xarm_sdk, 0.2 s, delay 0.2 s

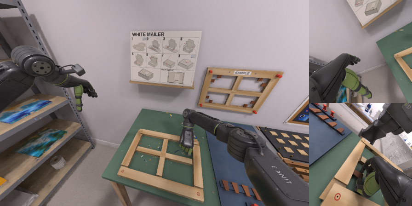R 488 -177 7, -5 -1 -100, -97 22 5, 9, tips 18 30 107, 18 63 108, 7 45 63, -10 42 56, -22 41 51. L 502 331 337, 1 0 -100, -100 0 -1, 96, tips 15 12 123, 21 -106 124, 4 -106 125, -13 -107 122, -28 -104 102. Base. Camera 113 6 589, 84 4 -54, 5 -100 0
right.set_servo_cartesian([488.4, -177.0, 7.0, 177.4, -1.2, -102.6])
right.set_gripper_position(79)
right.move_thumb(17.6, 29.8, 106.9)
right.move_index(18.2, 62.6, 108.2)
right.move_middle(6.5, 44.9, 63.0)
right.move_ring(-10.0, 42.1, 56.4)
right.move_little(-21.7, 41.4, 51.3)
left.set_servo_cartesian([502.3, 331.1, 337.0, -179.4, -0.1, -90.2])
left.set_gripper_position(850)
left.move_thumb(15.0, 12.0, 123.1)
left.move_index(21.1, -105.7, 124.2)
left.move_middle(4.0, -106.2, 125.3)
left.move_ring(-12.5, -106.9, 121.5)
left.move_little(-28.1, -104.4, 102.2)
base.move(0.0, 0.0, 0.0)

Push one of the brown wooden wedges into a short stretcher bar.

right.set_servo_cartesian([487.6, -180.0, 5.4, 177.3, -1.2, -102.7])
right.set_gripper_position(0)
right.move_thumb(17.7, 37.7, 102.8)
right.move_index(19.6, 53.7, 103.5)
right.move_middle(6.5, 44.9, 62.9)
right.move_ring(-10.5, 41.6, 56.9)
right.move_little(-21.0, 40.6, 51.9)
left.set_servo_cartesian([502.4, 331.2, 336.9, -179.4, 0.0, -90.2])
base.move(0.0, -0.2, 0.0)
